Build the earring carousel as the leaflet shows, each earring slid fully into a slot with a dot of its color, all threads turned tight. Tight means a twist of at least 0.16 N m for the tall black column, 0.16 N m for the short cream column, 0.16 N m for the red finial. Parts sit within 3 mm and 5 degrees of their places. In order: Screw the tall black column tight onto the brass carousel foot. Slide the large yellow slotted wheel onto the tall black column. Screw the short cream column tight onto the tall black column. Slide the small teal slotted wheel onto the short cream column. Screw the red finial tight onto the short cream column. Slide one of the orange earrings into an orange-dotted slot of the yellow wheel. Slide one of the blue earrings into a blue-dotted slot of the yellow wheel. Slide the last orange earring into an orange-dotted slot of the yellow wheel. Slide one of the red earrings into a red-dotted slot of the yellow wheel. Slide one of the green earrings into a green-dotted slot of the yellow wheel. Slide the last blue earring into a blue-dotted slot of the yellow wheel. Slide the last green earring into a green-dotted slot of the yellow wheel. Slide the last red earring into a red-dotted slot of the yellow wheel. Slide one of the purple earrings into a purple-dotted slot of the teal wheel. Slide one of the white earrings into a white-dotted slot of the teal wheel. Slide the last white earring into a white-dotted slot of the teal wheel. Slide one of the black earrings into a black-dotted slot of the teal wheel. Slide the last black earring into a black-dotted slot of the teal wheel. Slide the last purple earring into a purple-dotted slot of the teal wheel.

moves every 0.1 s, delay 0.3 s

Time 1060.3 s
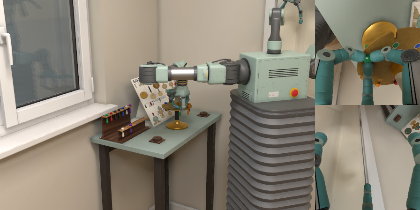C516 R662531745490591541416470545142t500418647i571541647m429541647e731510719 L530654747496598518405491529010t500513631i511494632m488494632e490590681

Lt500504499i503498499m497498499
Lt500506500i507496500m494496500
hold
Lt500504501
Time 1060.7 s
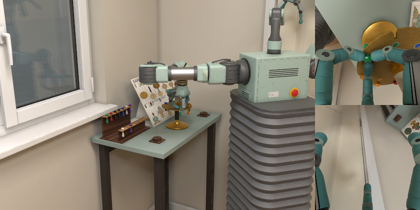C516 R662531745490591541416470545142t500418647i571541647m429541647e731510719 L530653748496598518405491529014t500516632i513493632m487493632e490590681

hold
Lm499499500
L501496498
L502491496
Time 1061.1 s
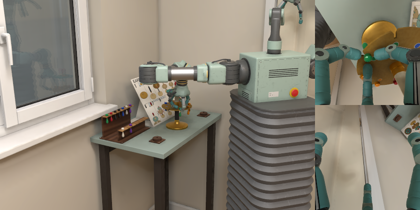C516 R662531745490591541416470545142t500418647i571541647m429541647e731510718 L530653748496598518405491529027t500522632i519489632m481489632e490590681

L498488489
L492487478499500500500
L477491471498500500500
L458496470497498500500
L439499478497493499500
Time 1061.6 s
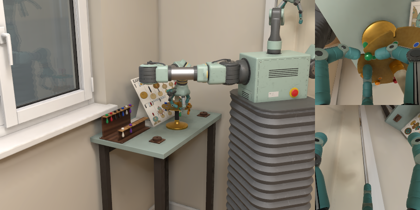C516 R662531745490591541416470545142t500418647i571541647m429541647e731510718 L529651746496598518405491529028t500523632i519489632m481489632e490589677

L425499489496487498500e505505468
L418495502496480497500
L415492512495474496500
L414489518495470496500
